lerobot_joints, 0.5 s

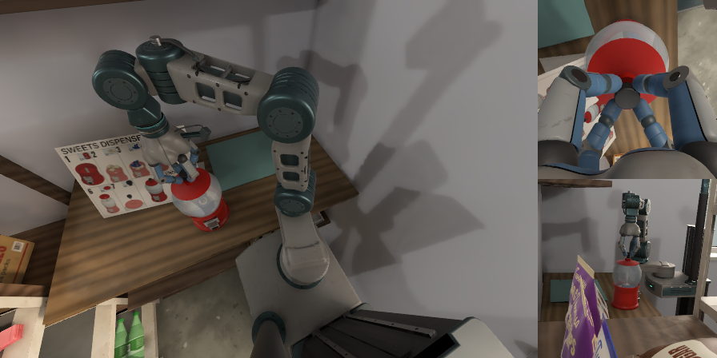R joints 14 -67 1 89 -33 89 -35, 376 238 290, -1 0 -100, -53 85 1, 26, tips 0 -22 156, 22 0 157, 0 22 156, -23 0 156. Torso joints 586. Base. Camera 5 135 706, 51 -22 -83, -39 -92 0
{"j1.pos": 14.0, "j2.pos": -67.3, "j3.pos": 1.3, "j4.pos": 89.5, "j5.pos": -33.2, "j6.pos": 89.3, "j7.pos": -35.3, "grip.pos": 16, "thumb_x.pos": 0.0, "thumb_y.pos": -22.3, "thumb_z.pos": 156.3, "index_x.pos": 22.0, "index_y.pos": 0.0, "index_z.pos": 156.5, "middle_x.pos": 0.0, "middle_y.pos": 22.3, "middle_z.pos": 156.5, "ring_x.pos": -22.7, "ring_y.pos": 0.0, "ring_z.pos": 156.3, "t1.pos": 586.4, "forward.pos": 0.0, "left.pos": 0.0, "turn_left.pos": 0.0}

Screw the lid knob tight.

{"j1.pos": 12.8, "j2.pos": -71.1, "j3.pos": -1.6, "j4.pos": 92.5, "j5.pos": -9.7, "j6.pos": 89.0, "j7.pos": 10.6, "grip.pos": 7, "thumb_x.pos": 0.0, "thumb_y.pos": -9.3, "thumb_z.pos": 149.9, "index_x.pos": 1.8, "index_y.pos": 0.0, "index_z.pos": 145.9, "middle_x.pos": 0.0, "middle_y.pos": 2.1, "middle_z.pos": 145.8, "ring_x.pos": -2.6, "ring_y.pos": 0.0, "ring_z.pos": 145.8, "t1.pos": 585.9, "forward.pos": 0.1, "left.pos": 0.0, "turn_left.pos": 0.0}
